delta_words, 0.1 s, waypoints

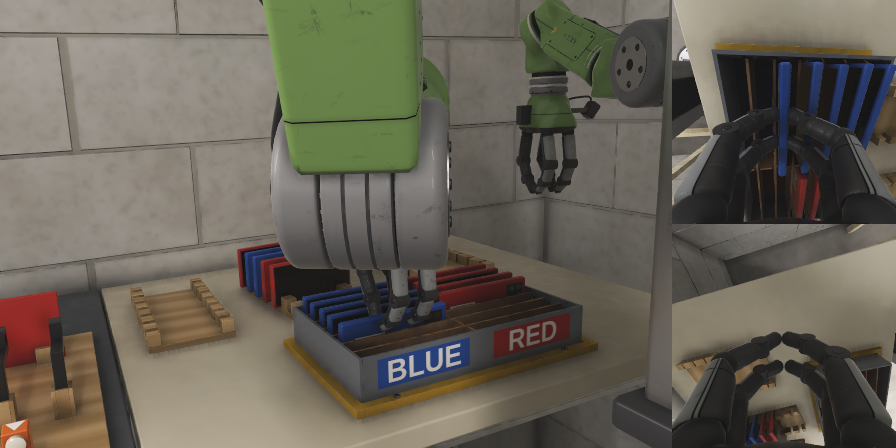R 346 146 978, 0 100 0, 21 0 -98, 0, tips 18 -10 145, 18 6 145, -18 8 144, -18 -9 144. L 58 245 664, -5 99 12, -41 -14 90, 4, tips 19 10 145, 18 -11 146, -18 -11 146, -18 9 146. Base. Camera 317, -1 20 98, 100 4 0

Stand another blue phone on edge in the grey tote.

R away 1 tipaway 0t500517491i500477486m500477487r500523487 L right 0 tipaway 0 close 4t500496498i500508497m500508497r500492496 B500500500
